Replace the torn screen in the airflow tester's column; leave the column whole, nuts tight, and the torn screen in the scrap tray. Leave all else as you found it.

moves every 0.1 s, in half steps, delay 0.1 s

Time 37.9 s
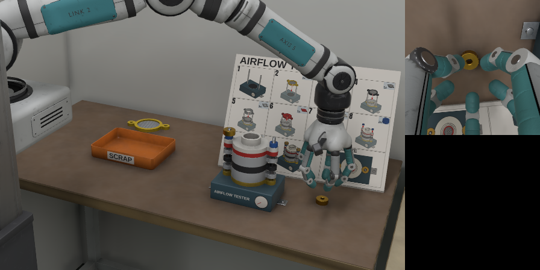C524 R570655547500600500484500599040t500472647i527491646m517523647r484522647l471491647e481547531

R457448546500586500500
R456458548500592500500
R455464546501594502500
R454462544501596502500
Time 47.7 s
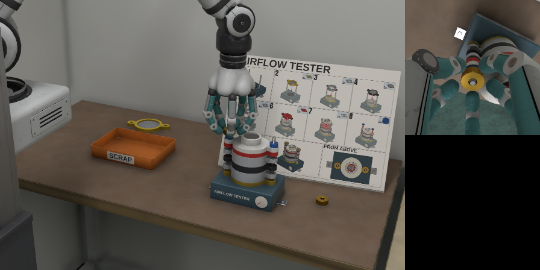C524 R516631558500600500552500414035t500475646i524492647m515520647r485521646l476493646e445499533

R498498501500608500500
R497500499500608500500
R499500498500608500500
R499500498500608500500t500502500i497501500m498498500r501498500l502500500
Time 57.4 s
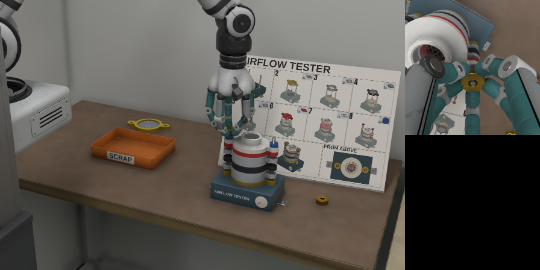C524 R516631558500600500429500570022t500482646i518493646m511515646r489515647l483494646e445499533

R497496499502392499500t500504498i494502497m497495497r504495497l505503497
R497496499502396499500t500499500i501500500m499500500r499500500l499500500
R497498499500432500500m500501500
R497498499500472500500t500499500r500501500
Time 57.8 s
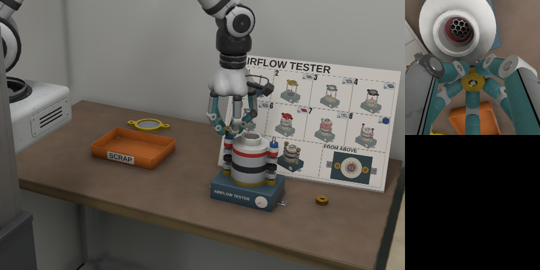C524 R516631558500600500400500499024t500481646i519493647m512516647r488516647l482493647e445499533

Ri500500499m501500499l499500499
Rt500497499i502499499m502502499r499503499l497500499
Rt500497499i503498499m503502499l496499499
Rm502502500l497499500
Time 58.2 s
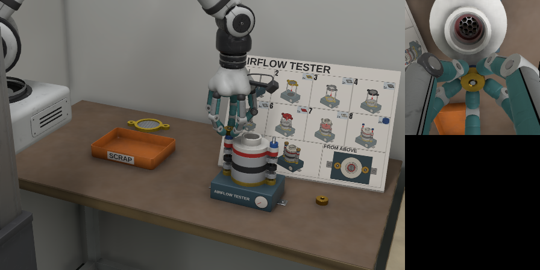C524 R516631558500600500401500487027t500479646i521493646m512518646r488517647l480493646e445499533

R497498499500512500500t500499501i502499501r498502501
R497498499500550500500t500499501i501500501l499500501
R499498498500586500500
R500498500500604500500i500501500r500500499
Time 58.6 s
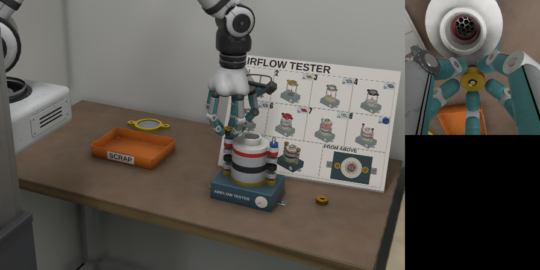C524 R516631558500600500400500503032t500476646i523491647m514519646r486520647l477492646e445499533

R500498500500608500500r500500499
R497498499500608500500
R497498499500608500500
R497498499500608500500
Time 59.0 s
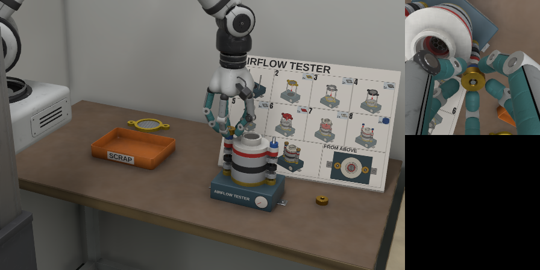C524 R516631558500600500431500572033t500476646i524492647m514520646r486520646l477492647e445499533

R497498499498608501500
R499498498498608501500
R499498498500608500500
R497498499500608500500
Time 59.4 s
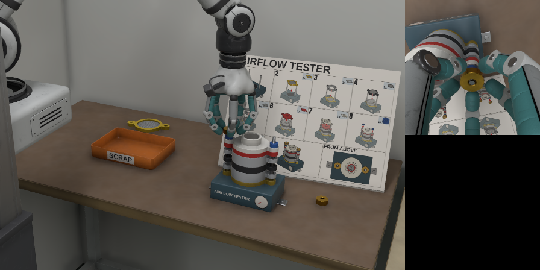C524 R516631558500600500503500600033t500476646i524492647m514520646r486520646l477492647e445499533

R497498499500608500500
R500498500500608500500
R500498500500608500500
R497498499500608500500
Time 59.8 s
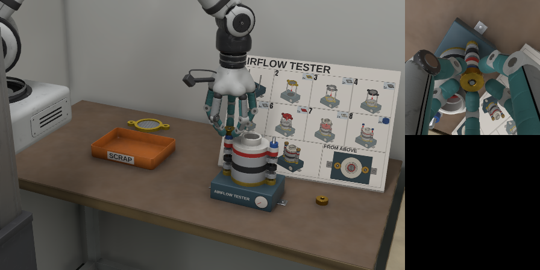C524 R516631558500600500573500568033t500476646i524492647m514520646r486520646l477492647e445499533

R497498499499608498500
R497498499499608498500
R497498499500608500500
R499500498500608500500
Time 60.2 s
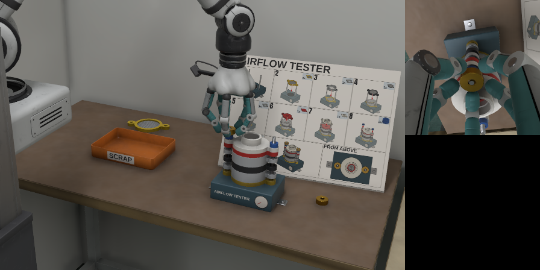C524 R516631558500600500600500495033t500476646i524492647m514520646r486520646l477492647e445499533

R499500498500610500500
R497498499500610500500
R497498499500608500500
R499498498499608498500
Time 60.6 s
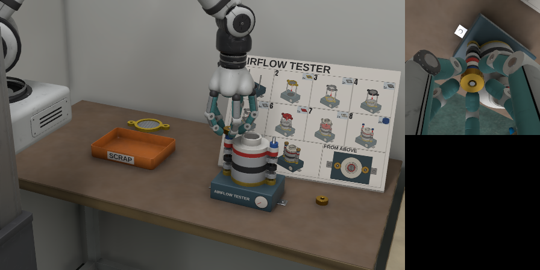C524 R516631558500600500566500424033t500476646i524492647m514520646r486520646l477492647e445499533

R499498498499608498500
R497498499502608499500
R497498499502608499500
R497498499500608500500t500501500i499501500l501501500
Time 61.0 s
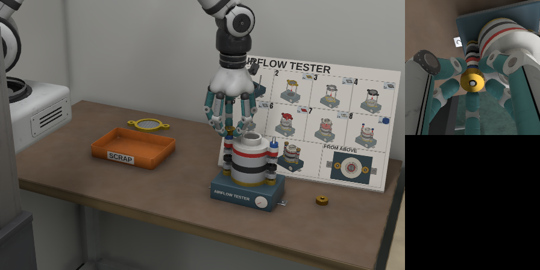C524 R516631558500600500492500400033t500476646i524492647m514520646r486520646l477492647e445499533

R497498499500608500500t500504500i495502500m498497500r502497500l505502500
R500498500500604500500t500505500
R499498498500544500500t500505500i495502500r502497500l505502500
R497498499500460500500t500505500i495502499m497497500r503496500l506502499
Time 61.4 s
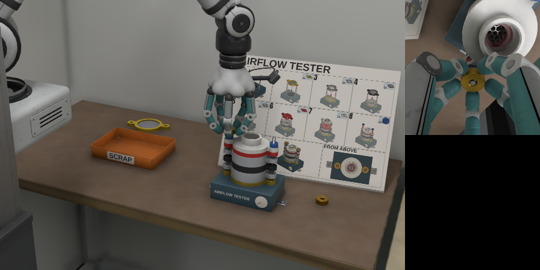C524 R516631558500600500424500435028t500479646i521493647m513518646r487518646l480493647e445499533

R497498499500408500500t500499500i499500499m500501500l501500499
R497498499500392500500t500502499i497500498m499499499r501499499l503501498
R497500499500392500500t500507496i489503494m495491495r506493495l511504494
R499498498500392500500t500514493i481505490m490485491r510487491l518507490
